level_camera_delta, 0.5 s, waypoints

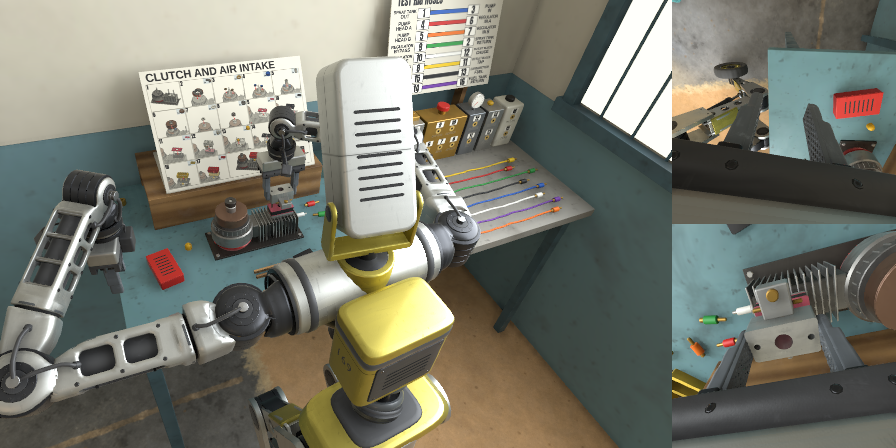R -64 796 952, 0 100 0, -90 0 -43, 61. L -338 719 574, 0 100 0, -25 0 97, 42. Base. Camera 1696, 7 68 73, 99 -10 0

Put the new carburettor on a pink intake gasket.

R500511500500500500490 L500500500 B500500500
